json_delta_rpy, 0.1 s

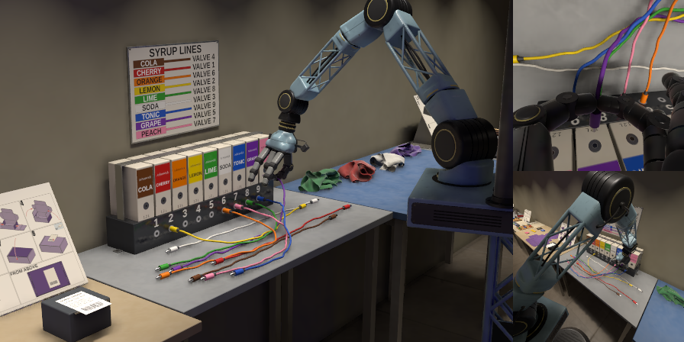R 711 -286 141, 18 17 -97, 30 93 21, 0, tips 0 -14 158, 30 94 176, 0 7 160, -30 94 176. Base. Camera -78 2043 781, 34 -91 -24, -94 -35 0

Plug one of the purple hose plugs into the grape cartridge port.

{"arm": {"position": {"x": 8.4, "y": -3.2, "z": 2.6}, "rotation": {"roll": 0.3, "pitch": 1.2, "yaw": 0.8}}}
